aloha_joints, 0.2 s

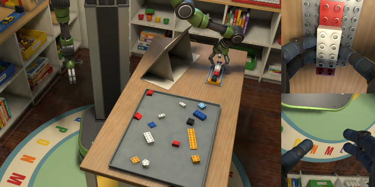R joints -11 -29 30 0 -18 0, -78 -252 627, 38 8 -92, 90 19 39, 45, tips 0 -32 145, 12 30 147, -12 30 147. L joints 89 23 45 -13 -104 -21, 70 649 833, 2 2 -100, -40 -92 -3, 32, tips 0 25 144, 12 -25 146, -12 -25 146. Torso joints 802. Base. Camera 1649 96 1989, -76 4 -65, 5 100 1
[1.545, 0.405, 0.792, -0.231, -1.824, -0.372, 0.26, 0.000, 0.025, 0.144, 0.012, -0.025, 0.146, -0.012, -0.025, 0.146, -0.199, -0.508, 0.522, -0.004, -0.317, 0.000, 0.36, 0.000, -0.032, 0.145, 0.012, 0.030, 0.147, -0.012, 0.030, 0.147, 0.802, 0.000, 0.000, 0.000]

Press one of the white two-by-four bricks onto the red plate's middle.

[1.545, 0.407, 0.787, -0.231, -1.821, -0.371, 0.28, 0.000, 0.027, 0.144, 0.012, -0.026, 0.146, -0.012, -0.026, 0.146, -0.198, -0.506, 0.519, -0.006, -0.315, 0.000, 0.36, 0.000, -0.032, 0.145, 0.012, 0.031, 0.147, -0.012, 0.031, 0.147, 0.803, 0.000, 0.000, 0.000]
